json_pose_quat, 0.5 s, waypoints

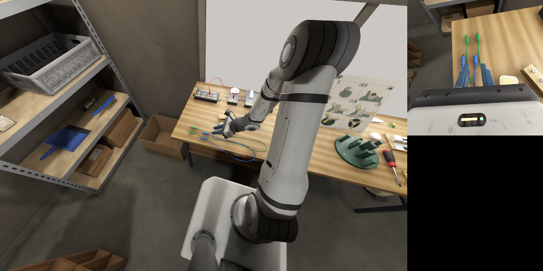R 428 244 65, 2 74 -67, 100 -4 -1, 26. Base. Camera -10 171 707, 51 16 -85, 30 -95 0
{"arm": {"position": [0.428, 0.244, 0.065], "rotation": [0.284, -0.662, -0.631, -0.289], "gripper": 0.026}, "base": [0.000, 0.000, 0.000]}

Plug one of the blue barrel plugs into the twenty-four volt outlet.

{"arm": {"position": [0.429, 0.255, 0.058], "rotation": [0.283, -0.661, -0.632, -0.288], "gripper": 0.017}}
